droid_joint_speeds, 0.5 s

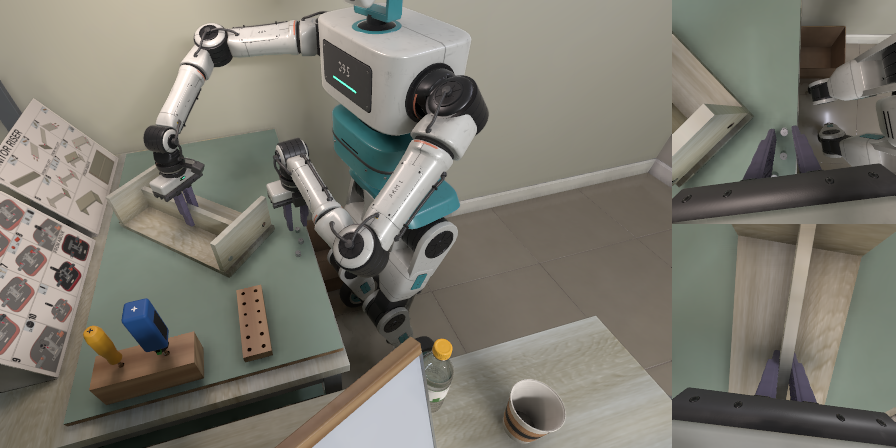R joints 91 29 -117 75 -82 64 -79, 541 -205 810, 1 0 -100, 85 53 1, 16. L joints 52 16 -83 115 55 -91 0, 291 -35 808, -1 -17 -98, -100 6 0, 30. Torso joints 377. Base. Camera 541 703 1534, -33 -65 -69, -88 48 -4

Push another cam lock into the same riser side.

[0.00, 0.00, 0.00, 0.00, 0.00, 0.00, 0.00, 1.00, -0.03, 0.01, -0.03, -0.04, -0.04, 0.05, -0.03, 1.00, 0.000, 0.000, 0.000, 0.000]
